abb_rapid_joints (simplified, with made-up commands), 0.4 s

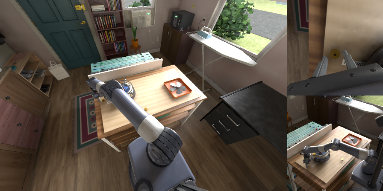R joints -26 82 27 0 71 0, 657 291 49, 0 0 -100, 43 -90 0, 45. Torso joints 578. Base. Head -22 52. Camera 12 127 796, 57 -23 -79, -37 -93 0
MoveAbsJ [-25.9,82.0,27.4,0.2,70.7,0.0], v10, fine, tool0;
g_MoveTo 45.3;
Set_torso [577.9];
Set_base [0.0,0.0,0.0];
Set_head [-21.9,52.0];

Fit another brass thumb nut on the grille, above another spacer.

MoveAbsJ [-25.9,84.1,26.3,0.2,69.6,0.1], v50, fine, tool0;
Set_head [-21.8,51.8];
